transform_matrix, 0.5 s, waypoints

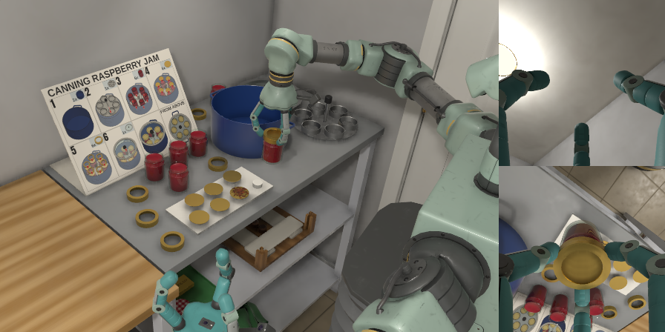R 564 -258 197, 1 0 -100, 10 100 0, 52, tips 0 -33 146, 29 18 146, -30 18 146. L 298 390 395, 0 0 100, 14 -99 0, 73, tips 0 45 147, 39 -22 146, -38 -23 146. Base. Camera 13 773 926, 42 -70 -58, -83 -55 6
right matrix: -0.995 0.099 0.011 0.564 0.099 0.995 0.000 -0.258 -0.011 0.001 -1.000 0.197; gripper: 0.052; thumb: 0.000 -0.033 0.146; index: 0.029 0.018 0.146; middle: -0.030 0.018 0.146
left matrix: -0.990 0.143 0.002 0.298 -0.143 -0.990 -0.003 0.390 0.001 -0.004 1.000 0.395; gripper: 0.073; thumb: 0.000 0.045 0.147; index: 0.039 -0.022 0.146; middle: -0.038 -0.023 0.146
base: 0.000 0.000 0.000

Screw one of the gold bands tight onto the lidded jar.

right matrix: -0.649 -0.760 0.003 0.525 -0.760 0.649 0.003 -0.191 -0.005 0.000 -1.000 0.271; gripper: 0.037; thumb: 0.000 -0.020 0.142; index: 0.009 0.007 0.139; middle: -0.010 0.007 0.139
left matrix: -0.990 0.143 0.001 0.298 -0.143 -0.990 -0.003 0.390 0.001 -0.003 1.000 0.394; gripper: 0.074; index: 0.039 -0.023 0.146; middle: -0.039 -0.023 0.146
